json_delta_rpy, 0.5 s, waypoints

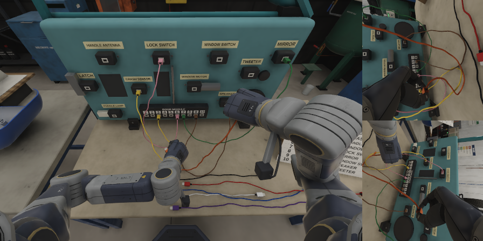R 417 -174 397, 59 -39 -71, 55 83 0, 4, tips 16 34 124, 17 60 126, 6 45 62, -10 43 56, -22 42 51. L 412 44 177, 53 48 -70, -67 74 0, 4, tips 16 -33 124, 16 -59 126, 6 -45 63, -11 -42 56, -22 -42 51. Base. Head 0 48. Camera 112 0 710, 67 0 -75, 0 -100 0

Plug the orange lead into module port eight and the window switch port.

{"right": {"position": {"x": -11.9, "y": 12.4, "z": 52.8}, "rotation": {"roll": -0.5, "pitch": -0.3, "yaw": 14.7}, "grip": 0.00, "thumb": {"thumb_x": 1.6, "thumb_y": 16.0, "thumb_z": -5.7}, "index": {"index_x": 2.0, "index_y": -16.8, "index_z": -6.1}, "middle": {"middle_x": 0.0, "middle_y": 0.0, "middle_z": -0.1}, "ring": {"ring_x": -0.1, "ring_y": 0.2, "ring_z": -0.3}, "little": {"little_x": 0.7, "little_y": -0.9, "little_z": 0.8}}, "left": {"position": {"x": -8.2, "y": -45.3, "z": 32.7}, "rotation": {"roll": -0.2, "pitch": 0.1, "yaw": -17.7}, "grip": 0.00, "thumb": {"thumb_x": 2.1, "thumb_y": -16.7, "thumb_z": -5.8}, "index": {"index_x": 2.9, "index_y": 15.9, "index_z": -5.7}, "middle": {"middle_x": -0.1, "middle_y": -0.1, "middle_z": 0.6}, "ring": {"ring_x": -0.2, "ring_y": -0.2, "ring_z": -0.4}, "little": {"little_x": 0.4, "little_y": 0.0, "little_z": 0.1}}, "base": {"forward": -0.1, "left": 0.0, "turn_left": 0.0}, "head": {"pan": 0.2, "tilt": -0.1}}
